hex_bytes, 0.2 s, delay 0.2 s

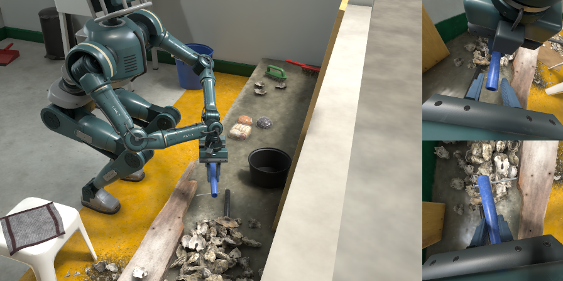R 29 1087 1358, 2 94 -33, -100 0 -4, 23. L 25 1085 1453, 3 60 -80, -100 0 -4, 37. Camera 1453, 1 55 83, 100 -2 0

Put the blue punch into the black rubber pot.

800800800800800800FFB8037FB800800800800FFF
